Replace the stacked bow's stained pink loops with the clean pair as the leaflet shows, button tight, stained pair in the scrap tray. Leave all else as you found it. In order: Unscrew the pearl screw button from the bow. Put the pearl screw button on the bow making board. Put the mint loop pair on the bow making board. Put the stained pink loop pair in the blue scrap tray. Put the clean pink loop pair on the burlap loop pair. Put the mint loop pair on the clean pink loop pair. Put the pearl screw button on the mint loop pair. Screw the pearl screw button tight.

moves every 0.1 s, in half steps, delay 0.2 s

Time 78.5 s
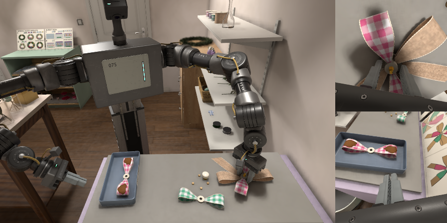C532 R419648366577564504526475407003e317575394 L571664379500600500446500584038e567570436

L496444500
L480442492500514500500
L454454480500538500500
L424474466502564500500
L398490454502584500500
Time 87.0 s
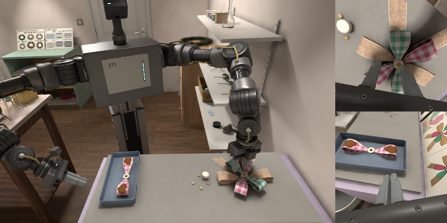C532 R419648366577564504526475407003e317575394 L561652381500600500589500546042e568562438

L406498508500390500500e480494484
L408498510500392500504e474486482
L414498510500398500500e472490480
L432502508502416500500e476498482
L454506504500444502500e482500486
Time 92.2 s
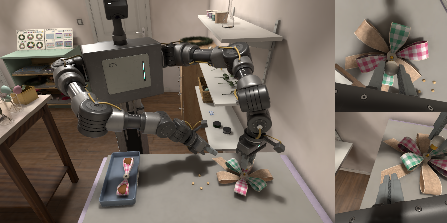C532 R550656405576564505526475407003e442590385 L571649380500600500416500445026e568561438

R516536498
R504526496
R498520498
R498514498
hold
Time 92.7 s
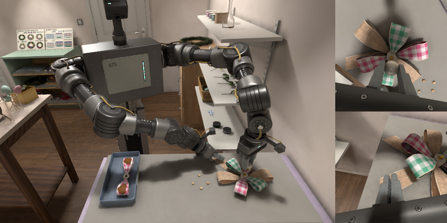C532 R556666405576564504526475407003e446596390 L571649380500600500416500445026e568561438

hold
hold
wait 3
L500502498
hold
hold
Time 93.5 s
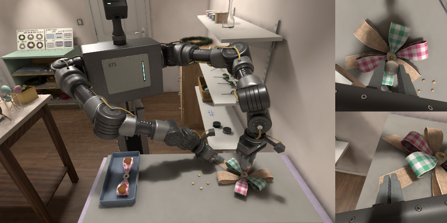C532 R556666405577564504526475407003e446597390 L571649380500600500416500445026e567562438

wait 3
L500512500
L500524500
L500534500
L502532500
L500528500
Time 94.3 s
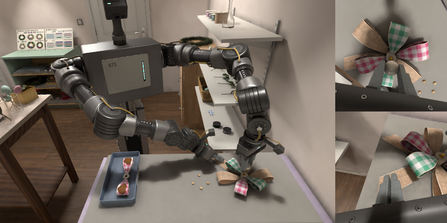C532 R556666405577564504526475407003e446597390 L571652380500600500416500446026e567564437

L500522500
hold
hold
hold
hold
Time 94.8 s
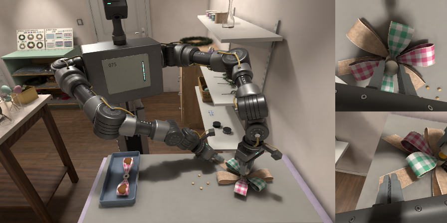C532 R556666405577564504526475407003e446597390 L571657380500600500416500446026e568567437

L500502500500550500500
L500502500500600500500
L500502500500632500500
L500502500500634500500e496490498
L500502500500634500500e500498500
L500502500500634500500
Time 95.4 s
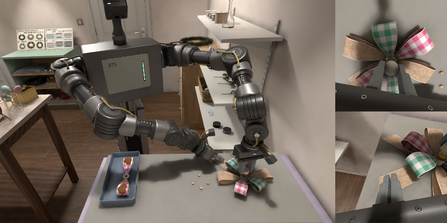C532 R556666405577564504526475407003e446597390 L571657380500600500400500495026e567565437

L500502500500634502500e500500500
L500502500500634500500e500504500
L500502500500636500500e500504500
L500502500500636500500e498500498
L500502500500636502500e498500498
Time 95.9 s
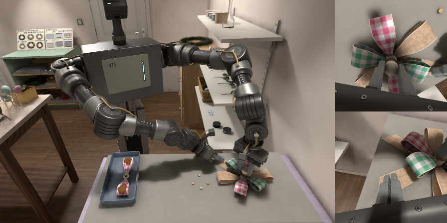C532 R556666405577564504526475407003e446597389 L571657380500600500461500592026e567564437

L500502500500634500500e500506498
L500502500500634500500e502506500
L500502500500634500500e500502500
L500502500500634502500e500500500
L500502500500636500500e498502498
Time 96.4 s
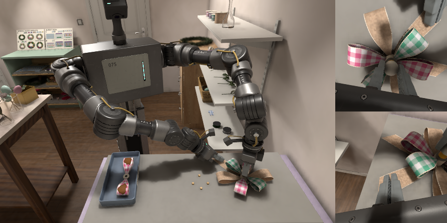C532 R556666405577564504526475407003e446597390 L571657380500600500557500582026e567564437

L500502500500636500500e498500498
L500502500500634500500e500502500
L500502500500634502500e500502500
L500502500500636502500e498500498
L500502500500636502500e498500498
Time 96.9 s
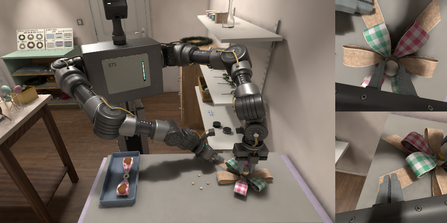C532 R556666405577564504526475407003e446597390 L571657380501600500596499474026e567564437

L500502500500636500500
L500502500502634500500
L500502500502626500510
L500502500502586500509
hold
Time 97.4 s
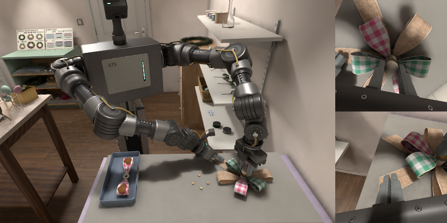C532 R556666405577564504526475407003e446597390 L571657380501600500518499402026e565561436

hold
L502500500500492502500
L502500500500450502500
L502500500500404500500
L500502498500372500500
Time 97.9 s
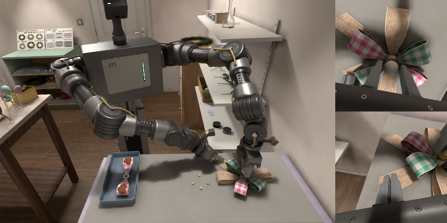C532 R556666405577564504526475407003e446597390 L571657380500600500492500400035e565560436

L500500498500364500500
L500502500500366500500
L500500500500366500500
L502502500502366500500
L502500500502366500500e500516498
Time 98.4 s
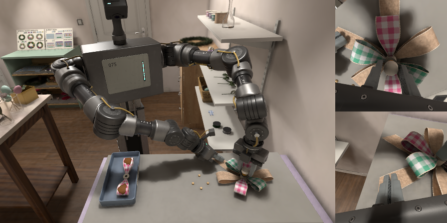C532 R556666405577564504526475407003e446597390 L571657380500600500583500445035e568567438

L500500498500366500500e500504500
L500500500500364500500e502496502
L500502500500366500500e498502500
L500502500500364500500e498502500
L500502500500364500500e498498500
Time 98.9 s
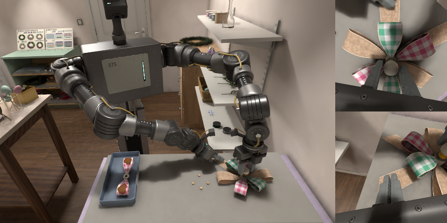C532 R556666405577564504526475407003e446597390 L571657379500600500591500541035e568569438

L500498500500366500500
L500500500500366500500e500500500
L500504502502366500500e498504498
L502500498500364500500e494494498
L500498498500364500500
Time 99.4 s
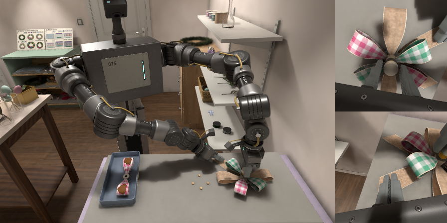C532 R556666405577564504526475407003e446597390 L571657380500600500492500600035e568569438

L500500500500364500500e500500500
L500502500500366502500e500498500
L500500500500366500500e500494500
L500500500500366500500e498502500
L500500500500366500500e498502500
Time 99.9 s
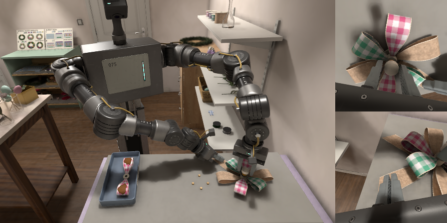C532 R556666405577564504526475407003e446597390 L571657380500600500406500535035e568569438

L502502500500372502486
L500500500500414502500
hold
hold
L500500498500500500500
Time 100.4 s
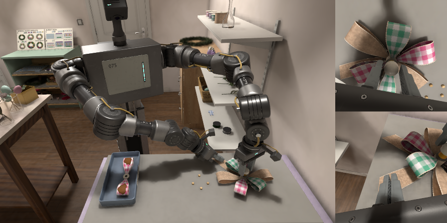C532 R556666405577564504526475407003e446597389 L571657380500600500416500446027e569571438

hold
L500500498500508500492e498490498
L500500498500550500500
L500500498500596500500
L500500500500628500500
L500500500500634500500e494472498
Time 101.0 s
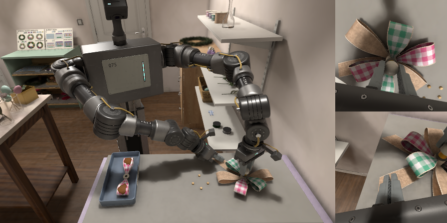C532 R556666405577564504526475407003e446597390 L571657380500600500411500454026e568569438

L502500500500634500500
L502500500500634500500e496486498
L502500500500636500500
L500500500500636500500e500500500
L500500500500636500500e500502500
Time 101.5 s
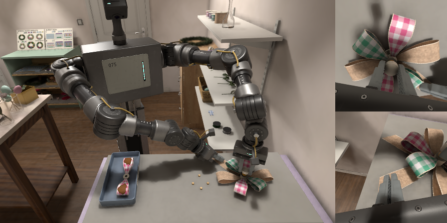C532 R556666405577564504526475407003e446597390 L571657380500600500425500566026e567564437

L500500500500634502500e504508502
L500500500502634502500
L500500500502634500500e498502498
L500500500500634500500
L500500500500634500500e502502502
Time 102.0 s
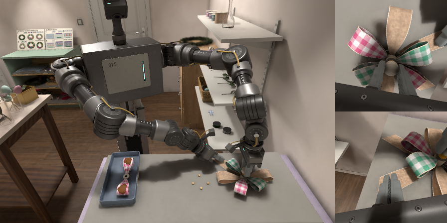C532 R556666405577564504526475407003e446597390 L571657379500600500528500596026e567564437

L500500500500636500500e500502500
L500500500500636500500
L500500500500636500500e500498500
L500500500500636500500e500500500
L502500500500634502500e502508500
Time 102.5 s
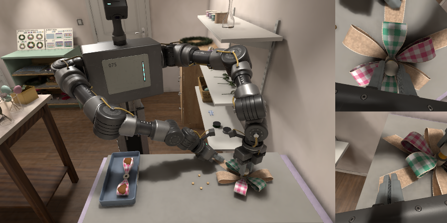C532 R556666405577564504526475407003e446597390 L571657379500600500598500517026e567563437

L502500500502636502500e500500500
L502500500500636502500e500500500
L500500502502636500500e500500500
L500500500502634500500
L500500500502628500510
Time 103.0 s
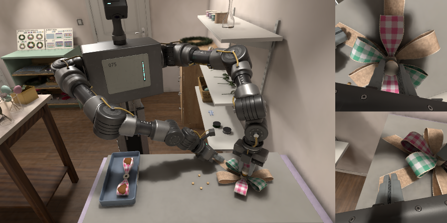C532 R556666405577564504526475407003e446597390 L571657379500600499558499419026e567564437

L500500500502586502509
L500500500502538502500
hold
L500500500500500500500
hold
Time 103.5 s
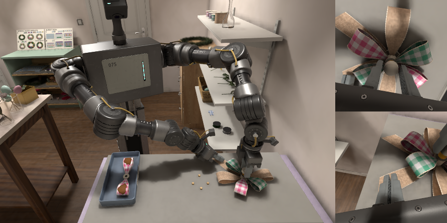C532 R556666405577564504526475407003e446597390 L571657379500600500490500400036e566562436

hold
hold
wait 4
L500500500500450500500
L500500500500400500500
L502502500500368500500
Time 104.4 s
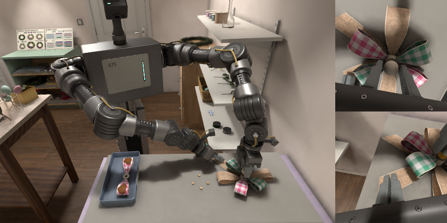C532 R556666405577564504526475407003e446597390 L571657380500600500492500400035e566562437

L502502500500366500500
L500502500500366500500
L500500500500366500500
L500500500502364500500e504514500
L500500500500364500500e500502500
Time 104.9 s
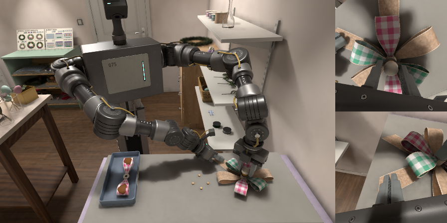C532 R556666405577564504526475407003e446597390 L571657379500600500576500435035e568567437

L500500500500364500500e498500500
L500500500500366500500e498502500
L500502500500366500500e500502500
L500500498500366500500e496496498
L500502500500364500500
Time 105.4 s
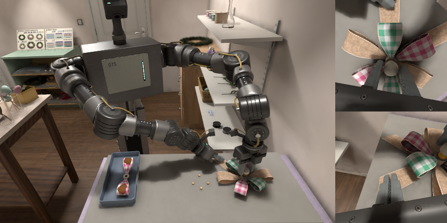C532 R556666405577564504526475407003e446597390 L571657380500600500586500551035e568569438

L500500500500364500500e498504500
L502500500500364500500e500496500
L500500498500366500500e498490498
L500500500500366500500e496496498
L500502500500366500500e500500500
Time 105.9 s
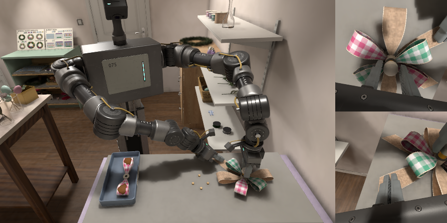C532 R556666405577564504526475407003e446597390 L571657380500600500503500600035e568569438

L500500500500364500500e500504500
L500500500500364502500e498502500
L500500500500364502500e500500500
L500502500500364500500e500500500
L500500500500364500500e502502502
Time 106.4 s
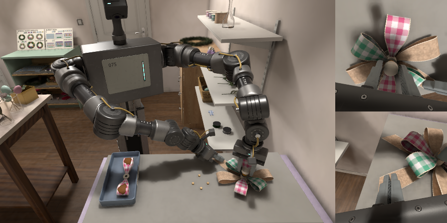C532 R556666405577564504526475407003e446597390 L571657380500600500407500536035e568569438

L500500500500374500486e498504500
L502500500500414500500
L500500500500462500500
hold
hold
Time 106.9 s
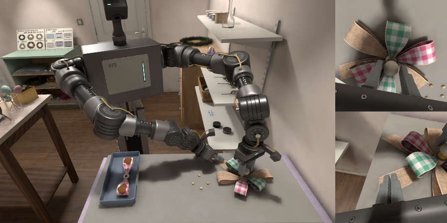C532 R556666405577564504526475407003e446597389 L571657380500600500414500448033e568570438

hold
L500500500500510500492
L500500500500550500500
L500500500500596500500e496478498
L500500500500626500500
L500500500500636500500
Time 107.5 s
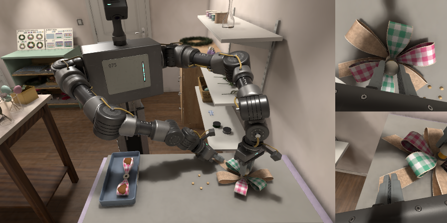C532 R556666405577564504526475407003e446597389 L571657380500600500407500462026e568568438

L500500500500634500500
L500500500500636500500e496492498
L500500500502634500500
L500500500502636500500e498502498
L500500500502634502500
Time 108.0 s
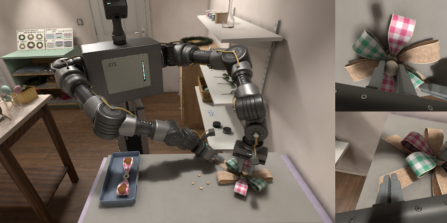C532 R556666405577564504526475407003e446597390 L571657380500600500425501566026e567564437

L500500500502634502500e500502500
L500500500502634502500e500502500
L500500500500634500500e500502500
L500500500500636500500e500500500
L500500500500636500500e500500500
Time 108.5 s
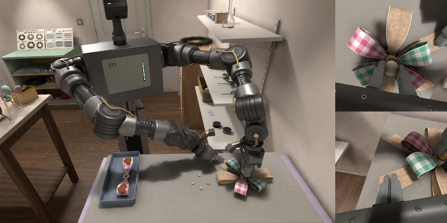C532 R556666405577564504526475407003e446597390 L571657379500600500527500596026e567564437

L500500500500636500500e500500500
L500500500500634500500e500500500
L500500500500634500500e500500500
L500500500500634500500e500498500
L502500500500634502500e500500500
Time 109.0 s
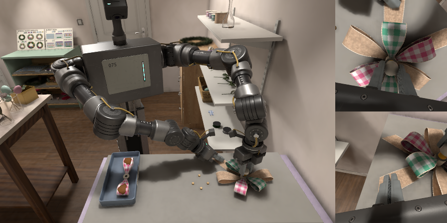C532 R556666405577564504526475407003e446597390 L571657379500600500599500517026e567564437

L502500500500634502500e500502500
L502500500500636502500e500502500
L502500500500636502500e500498500
L502500500502636500500
L502500500502626500510
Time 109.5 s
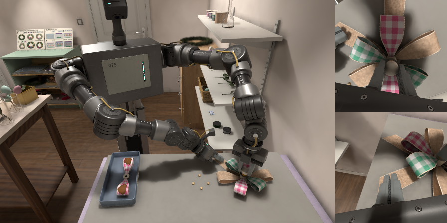C532 R556666405577564504526475407003e446597390 L571658379500600499558499419026e567564437

L502500500502584500509
L502500500502538500500
hold
L500502500500492500500
L500502500500450500500
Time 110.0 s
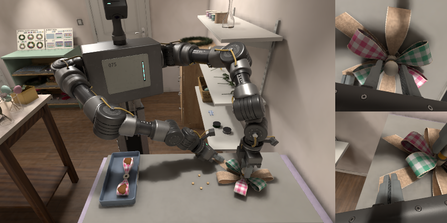C532 R556666405577564504526475407003e446597390 L571657379500600500491500400035e565561436

L500500500500404500500
L500500500500374500500
L500502500500366500500
L500502500500364500500
L500500500500364500500
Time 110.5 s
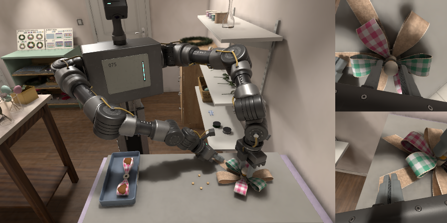C532 R556666405577564504526475407003e446597390 L571657380500600500551500414035e567566437

L500500500500364500500e504518502
L500500500500366500500e504508502
L500502500500366500500e500500500
L500502500500366500500e498502500
L500500500500364500500e498500500
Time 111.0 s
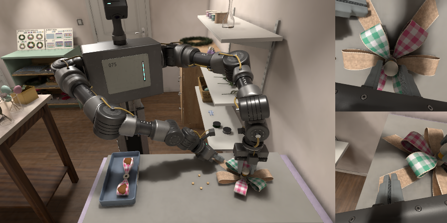C532 R556666405577564504526475407003e446597390 L571657380500600500600500509035e568569438

L500500498500366500500e500502500
L502498498500366500500e500500500
L500502500500366500500e500500500
L500502500500366500500e500498500
L500500500500366500500
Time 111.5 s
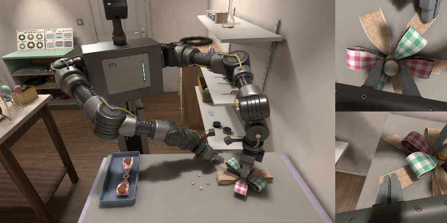C532 R556666405577564504526475407003e446597390 L571657379500600500535500594035e568570438

L500500500500366500500e498498500
L500502500500364500500e500496500
L500500498500364500500e496496498
L500500500500364502500e496502500
L500500500500364502500e498498500
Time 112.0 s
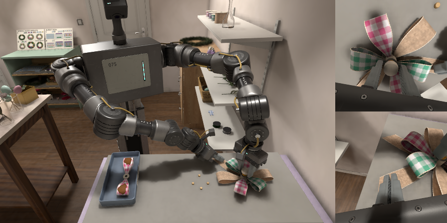C532 R556666405577564504526475407003e446597390 L571658380500600500440500580035e568569438

L502500500500364500500e500500500
L500500500500366500500e498502500
L500502500500372500486e500502500
L500500500500414500500
hold
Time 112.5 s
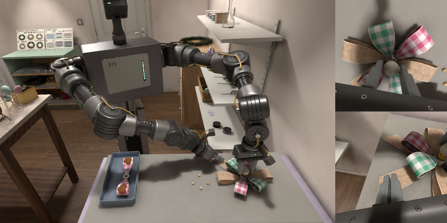C532 R556666405577564504526475407003e446597390 L571658380500600500405500470035e568570438

hold
hold
hold
L500500500500550500492
L500500500500600500500
